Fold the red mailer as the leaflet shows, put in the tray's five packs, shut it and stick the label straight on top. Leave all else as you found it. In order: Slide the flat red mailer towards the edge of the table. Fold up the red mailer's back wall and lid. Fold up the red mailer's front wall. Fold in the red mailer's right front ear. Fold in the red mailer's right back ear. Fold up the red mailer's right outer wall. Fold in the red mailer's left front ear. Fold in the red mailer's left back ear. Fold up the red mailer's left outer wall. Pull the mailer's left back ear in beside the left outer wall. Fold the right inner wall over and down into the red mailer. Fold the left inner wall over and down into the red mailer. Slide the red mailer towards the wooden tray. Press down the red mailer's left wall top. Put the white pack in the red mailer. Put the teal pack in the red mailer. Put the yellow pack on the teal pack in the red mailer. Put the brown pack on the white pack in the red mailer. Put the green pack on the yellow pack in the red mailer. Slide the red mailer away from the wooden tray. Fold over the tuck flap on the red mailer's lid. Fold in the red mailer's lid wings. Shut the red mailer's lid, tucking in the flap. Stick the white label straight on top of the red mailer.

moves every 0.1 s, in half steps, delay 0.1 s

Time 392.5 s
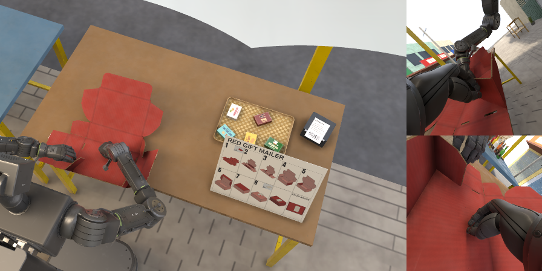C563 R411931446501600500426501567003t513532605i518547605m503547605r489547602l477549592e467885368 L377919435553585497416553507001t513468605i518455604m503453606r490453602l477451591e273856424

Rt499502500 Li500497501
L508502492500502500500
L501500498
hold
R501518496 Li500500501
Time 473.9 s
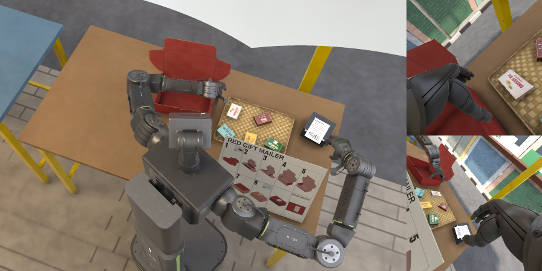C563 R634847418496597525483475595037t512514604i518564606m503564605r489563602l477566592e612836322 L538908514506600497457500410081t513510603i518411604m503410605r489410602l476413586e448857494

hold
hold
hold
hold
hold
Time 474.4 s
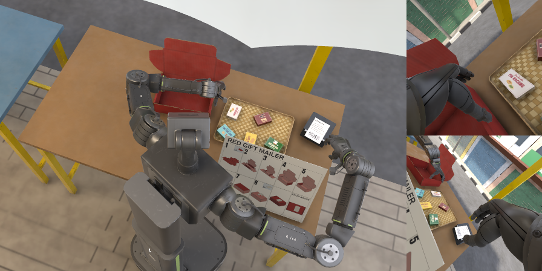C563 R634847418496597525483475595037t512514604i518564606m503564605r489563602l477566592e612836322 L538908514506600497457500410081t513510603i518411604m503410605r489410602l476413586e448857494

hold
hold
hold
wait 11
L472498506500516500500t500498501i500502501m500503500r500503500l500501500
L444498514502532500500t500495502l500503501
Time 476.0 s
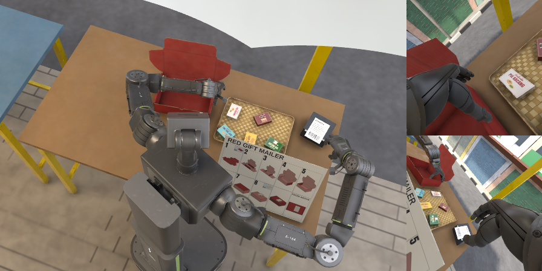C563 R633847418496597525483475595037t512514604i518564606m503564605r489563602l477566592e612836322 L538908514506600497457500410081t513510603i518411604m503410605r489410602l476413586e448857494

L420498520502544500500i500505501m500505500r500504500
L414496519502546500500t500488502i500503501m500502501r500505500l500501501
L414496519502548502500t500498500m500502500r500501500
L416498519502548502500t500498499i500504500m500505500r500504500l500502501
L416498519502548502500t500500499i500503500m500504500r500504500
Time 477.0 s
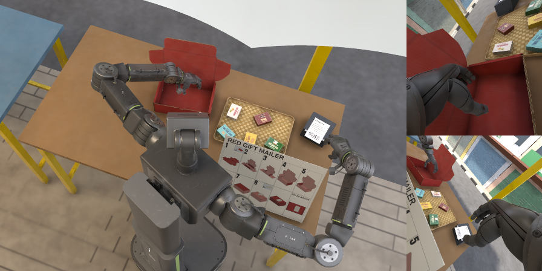C563 R633847418496597525483475595037t512514604i518564606m503564605r489563602l477566592e612836322 L504907522503600497410501457060t512496604i518423605m503424605r490423602l477423591e420835486

L418498520502548502500t500496500m500505500r500504500
L418498520502548500500t500495500i500505500m500505500r500504500l500505500
L418496520502548500500t500495500i500505500m500505500r500504500
L418496520502548500500t500496500i500505500m500505500r500505500l499505500
L418496518502548500500t500496500i500505500m500505500r500505500
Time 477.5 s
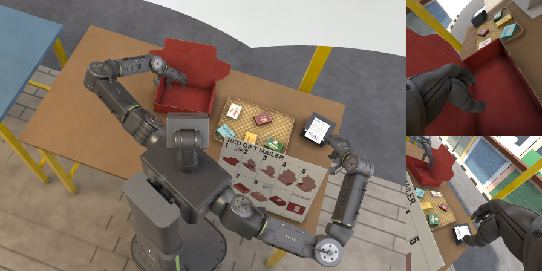C563 R633847418496597525483475595037t512514604i518564606m503564605r489563602l477566592e612836322 L486907527501600498400501490045t513489604i518431605m503432605r490429602l477431591e415829483

L418496518502548500500t500496500i500505500m500505500r500505500l500505500
L418496518502548500500t500496500i500505500m500505500r500505500
L422502518502546502500t500496500i500504500r500505500
L446530512502532502500t500495499r500504500
L472562506500518502500t501482496i500509498m500505498
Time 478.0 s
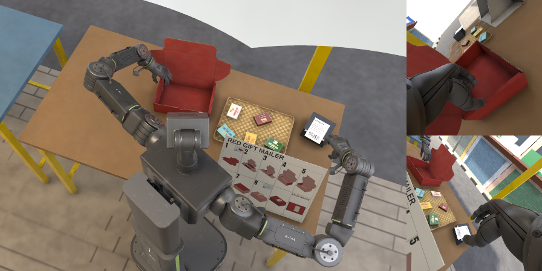C563 R633847418496597525483475595037t512514604i518564606m503564605r489563602l477566592e612836322 L469907532501600500403501525032t513483604i518438605m503439605r490437602l477437591e415829483

L492586500t500498500i500502500m500501500
L500592498t501491498i500506499m500504499r500504500l500503500
L502592498502502502500t500505502i500499501m500501501r500503500
L502586496t500496500i500502500m500501500r500503500
L502560496502504500500t499506502i500498501m500500501
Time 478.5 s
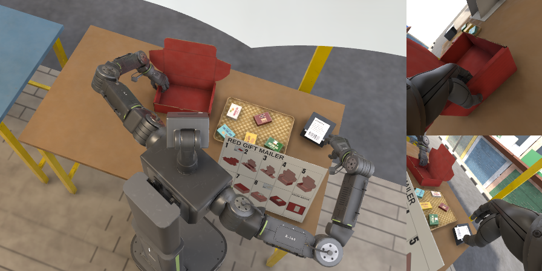C563 R633847418496597525483475595037t512514604i518564606m503564605r489563602l477566592e612836322 L467925532500600499405501530019t513475603i518444605m503442605r490441602l477439591e420838486

L500530496
hold
Lt500497500i500503500m500503500r500503500l500503500
L500498498t500494500i500506500m500506500r500506500l500505500
Li500506500l500505500
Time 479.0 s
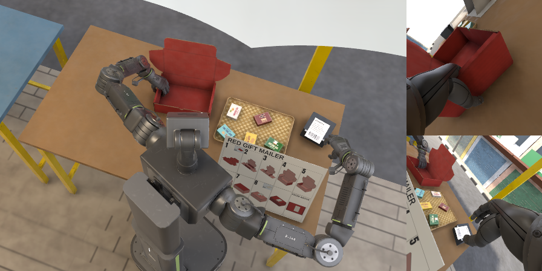C563 R633847418496597525483475595037t512514604i518564606m503564605r489563602l477566592e612836322 L467931532500600500405500531020t512477605i518444606m503444606r490444602l477441591e423843487

Lt500495500i500506500m500506500r500506500l500505500
Lt500495500i500506500m500506500r500506500l500504500
Lt500495500i500506500m500506500r500506500l500504500
Lt500500499i500501499m500506499r500506500l500504500
Lt500496499i500504499m500502499r500506500l500505500
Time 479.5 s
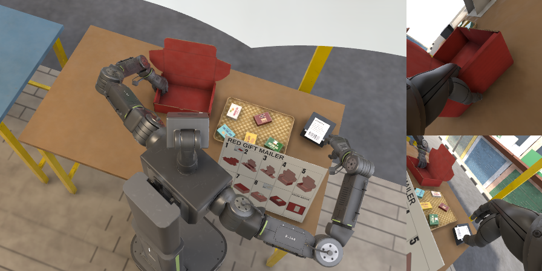C563 R633847418496597525483475595037t512514604i518564606m503564605r489563602l477566592e612836322 L467931532500600500405500531007t512472605i518452606m503453606r490453603l477449592e423843487

Lt502481493i499511496m500504498r500505499l500509500
Lt504467484i499517493m501507496r501505498
Lt506459475i498522489m501510494r501507497
hold
hold
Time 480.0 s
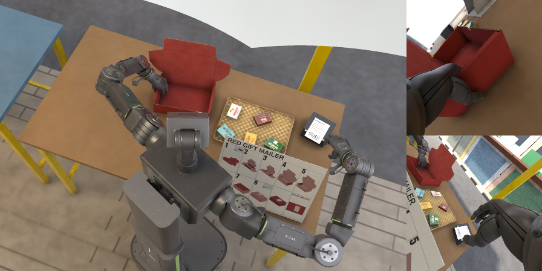C563 R633847418496597525483475595037t512514604i518564606m503564605r489563602l477566592e612836322 L467931532500600500405500531003t514470605i521454606m504455605r489457603l477458592e423843487

Lt504462476i497522488r502508496l501502499
hold
hold
L500498498
hold
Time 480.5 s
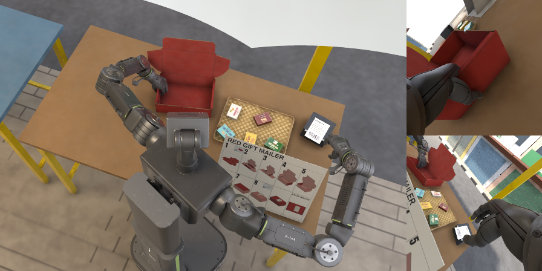C563 R633847418496597525483475595037t512514604i518564606m503564605r489563602l477566592e612836322 L467931532500600500405500531003t514469604i517453606m503455605r490458603l477459591e423843487

hold
Lt501479491i500513495m500505498r500503499
Lt500501500i500501500m500501500r500500501
Li499499500m500499500r500499500l500499500
L500498498t500501500i499499500m500498500r500498499l500498500
Lt500500499i500498499m500497499r500497500l500497500
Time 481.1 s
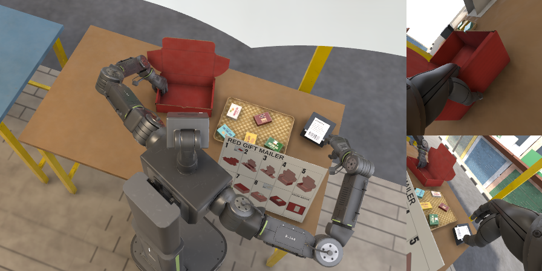C563 R633847418496597525483475595037t512514604i518564606m503564605r489563602l477566592e612836322 L467931532500600500405500531006t514472605i518451606m503454605r490457603l478459591e423843487

Lt500501500i500497500m500497500r500497500l500496500
Lt499504499i500494499m500494500r501493499l499490501
Lt499504500i500496500r500493499
Lt499502500i500498499r500493500l500493500
Li500501500l500495500
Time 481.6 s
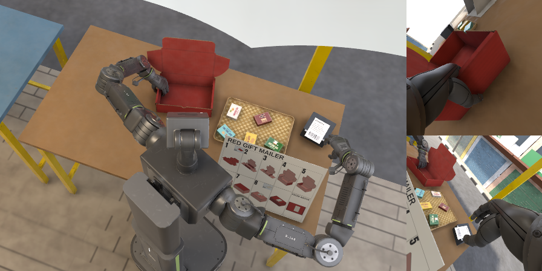C563 R633847418496597525483475595037t512514604i518564606m503564605r489563602l477566592e612836322 L467931532500600500405500531016t514475604i517446605m503448605r490450602l477449592e423843487

L498494494492496502500
L498488486480488506500
L498482480468482508500
L498480474460478510500
L498478474458478508500
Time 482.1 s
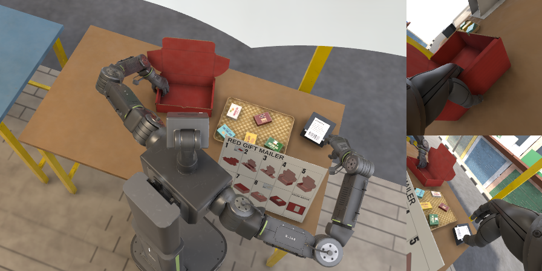C563 R633847418496597525483475595037t512514604i518564606m503564605r489563602l477566592e612836322 L467929530498600490403501526016t513476604i517446605m503447605r490446602l477445592e424843488

L498478474458478508500
L498488478466482508500
L496504482478488506500
L498516488e512510504
L498522494e514510506
